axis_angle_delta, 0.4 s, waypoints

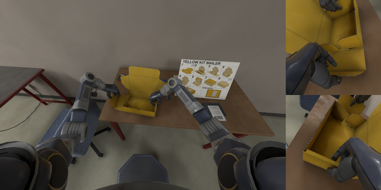R 497 -90 45, -20 -4 -98, 26 96 -10, 3, tips 13 28 123, 18 45 119, 6 46 64, -10 44 55, -22 42 50. L 554 212 68, -1 -3 -100, -24 97 -3, 17, tips 14 -19 124, 16 -58 126, 6 -44 74, -10 -40 66, -22 -39 60. Base. Head 0 52. Camera 109 0 664, 62 0 -78, 0 -100 0

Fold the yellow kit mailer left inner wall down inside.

right position: -0.3 0.2 -0.4; rotation: 0.08 0.03 1.00 6.3; gripper: 0.0; thumb: 0.6 3.4 -1.4; index: 0.4 -1.5 -0.9; middle: 0.0 0.0 0.0; ring: 0.0 0.0 0.0; little: 0.0 0.0 0.0
left position: -3.4 0.5 -0.1; rotation: -0.01 0.00 1.00 6.3; gripper: 0.4; thumb: 0.2 -1.2 -0.2; index: 0.2 1.3 -0.4; middle: 0.0 0.0 -0.1; ring: 0.0 0.0 -0.1; little: 0.0 0.0 0.0
base: 0.0 0.0 0.0
